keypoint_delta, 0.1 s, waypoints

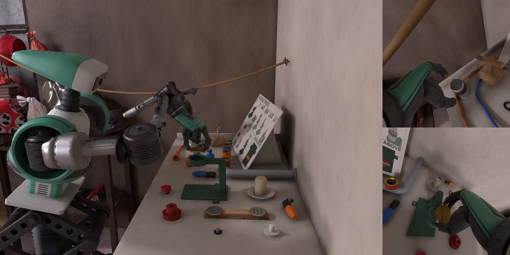R 7 407 1194, 3 100 0, 92 -3 -39, 48, tips 15 15 124, 24 78 125, 6 78 125, -10 41 59, -22 40 54. L -31 432 1747, 16 98 14, -23 17 -96, 67, tips 15 -7 125, 23 -90 125, 6 -87 125, -10 -40 66, -21 -39 60. Base. Camera 1368, -1 27 96, 100 3 0

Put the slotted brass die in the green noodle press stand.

R500499500514500494486501506t500506499i500498500m500496499r500500500l501500501 L518515525484495487473514474t500491500i500500501m500504500r500500499l500500499 B500500500
